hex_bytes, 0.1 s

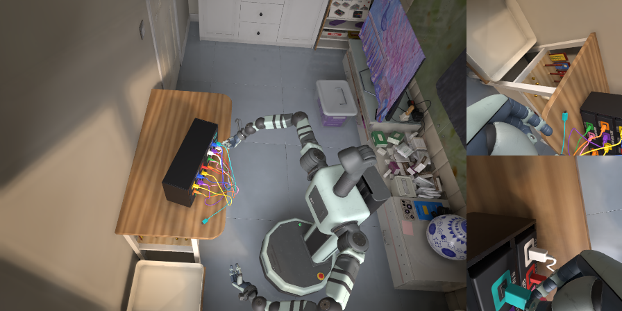R 19 1549 1096, -92 3 -39, 1 100 5, 0, tips 12 32 105, 14 45 106, 6 37 57, -9 35 51. L 86 1472 359, -25 -18 95, 52 -85 -2, 15, tips 12 -20 105, 13 -59 106, 6 -37 62, -8 -34 55. Base. Camera 1658, 5 83 55, 100 -5 0

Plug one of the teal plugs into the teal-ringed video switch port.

8207F081180C7E27EAFE8800800800800800800800800800800800800800800800800800800CEC800800800800800800800800800800800800800800800
